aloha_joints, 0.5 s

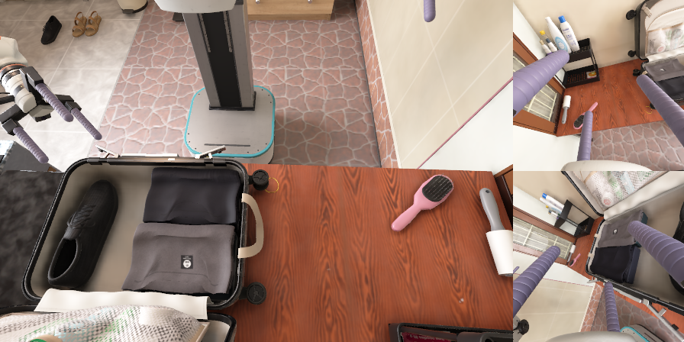R joints 132 65 33 119 70 -9 35, 652 -163 1033, 63 72 -29, 73 -68 -9, 116. L joints 154 118 71 136 51 81 -5, 499 484 1234, 95 -2 -31, -2 -100 -1, 116. Torso joints 703. Camera 943 268 1488, -44 -7 -89, -6 100 -5
[2.679, 2.058, 1.236, 2.365, 0.890, 1.413, -0.079, 1.00, 2.298, 1.129, 0.575, 2.082, 1.230, -0.162, 0.605, 1.00, 0.703]

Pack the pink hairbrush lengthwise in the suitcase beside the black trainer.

[2.595, 2.082, 1.222, 2.322, 0.955, 1.298, -0.158, 1.00, 2.329, 1.128, 0.537, 2.085, 1.214, -0.176, 0.632, 1.00, 0.704]
